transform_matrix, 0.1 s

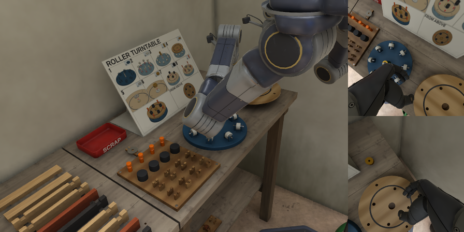R 421 -316 904, -14 64 -76, 33 -69 -64, 42, tips 14 18 124, 24 75 125, 6 75 125, -10 40 66, -21 39 59. L 410 -101 907, -10 -66 -74, -30 -69 66, 42, tips 15 -18 124, 24 -75 125, 6 -75 125, -9 -40 66, -21 -39 60. Base. Camera -106 714 1413, 61 -59 -53, -74 -67 -9
right matrix: 0.932 0.334 -0.143 0.421 0.345 -0.690 0.636 -0.316 0.114 -0.642 -0.758 0.904; gripper: 0.042; thumb: 0.014 0.018 0.124; index: 0.024 0.075 0.125; middle: 0.006 0.075 0.125; ring: -0.010 0.040 0.066; little: -0.021 0.039 0.059
left matrix: 0.948 -0.302 -0.103 0.410 -0.293 -0.691 -0.661 -0.101 0.129 0.657 -0.743 0.907; gripper: 0.042; thumb: 0.015 -0.018 0.124; index: 0.024 -0.075 0.125; middle: 0.006 -0.075 0.125; ring: -0.009 -0.040 0.066; little: -0.021 -0.039 0.060
base: 0.000 0.000 0.000

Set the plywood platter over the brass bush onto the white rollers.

right matrix: 0.989 0.129 -0.067 0.422 0.140 -0.711 0.689 -0.356 0.041 -0.691 -0.721 0.902; thumb: 0.015 0.018 0.124; index: 0.023 0.075 0.125
left matrix: 0.997 -0.076 -0.014 0.411 -0.064 -0.716 -0.695 -0.134 0.042 0.694 -0.719 0.904; ring: -0.010 -0.040 0.066
